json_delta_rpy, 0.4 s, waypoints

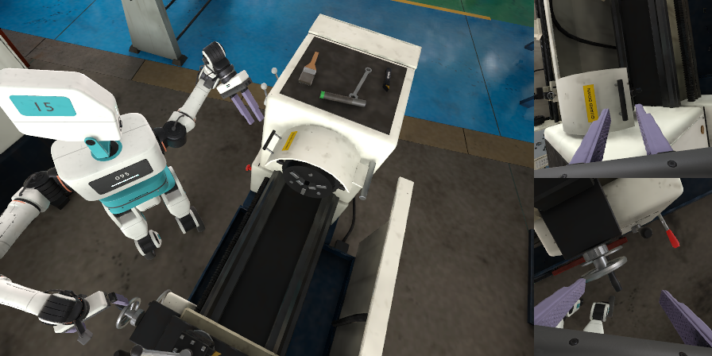R 516 -241 1042, 0 0 -100, 0 -100 0, 128. L 234 508 1317, 68 24 -69, -59 -38 -72, 44. Camera 803 121 2081, -38 33 -87, 54 84 8

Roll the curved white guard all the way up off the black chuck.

{"right": {"position": {"x": 0.1, "y": 0.1, "z": -0.1}}, "left": {"position": {"x": 35.4, "y": 11.6, "z": -40.3}, "rotation": {"roll": 6.6, "pitch": -7.6, "yaw": 2.0}}}
